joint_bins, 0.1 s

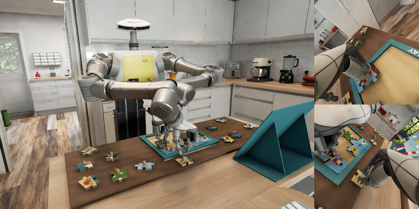R joints 70 34 -60 66 106 -71 -60, 723 -78 65, 0 0 -100, -14 99 0, 11, tips 15 32 135, 17 70 136, 6 47 80, -10 44 71. L joints 73 29 -74 97 92 -55 -27, 576 -92 59, 2 3 -100, 22 98 3, 1, tips 16 -38 135, 17 -62 136, 7 -48 72, -11 -45 64. Torso joints 768. Base. Camera 1256 -472 412, -86 45 -24, 47 88 -3

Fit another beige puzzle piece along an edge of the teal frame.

126 126 128 126 127 129 126 27 128 128 128 128 128 128 128 128 128 128 128 128 128 128 128 128 128 128 128 0 128 128 128 128 128 128 128 128 128 128 128 128 128 128 128 128
